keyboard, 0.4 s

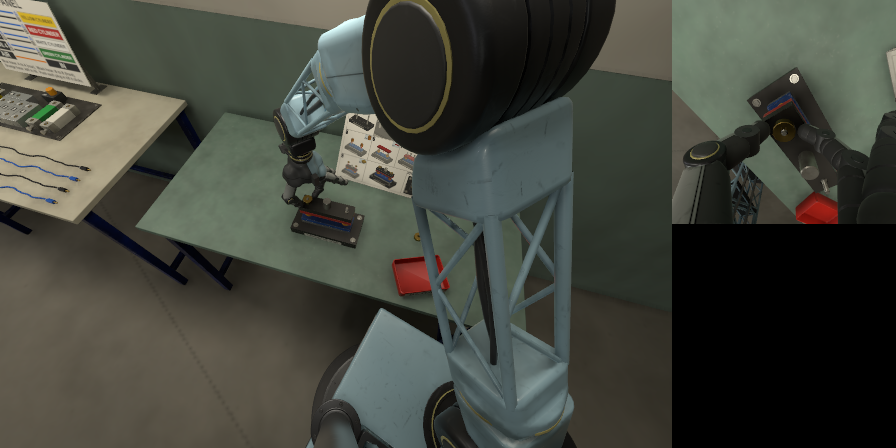R -89 678 499, -1 100 0, 79 1 61, 35, tips 0 -30 176, 30 120 161, 0 28 178, -30 124 157. Camera 821, 0 86 51, 100 0 0

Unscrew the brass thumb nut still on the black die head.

> d1 w1 e20 x23 thumb 0 5 0 middle 0 -5 0
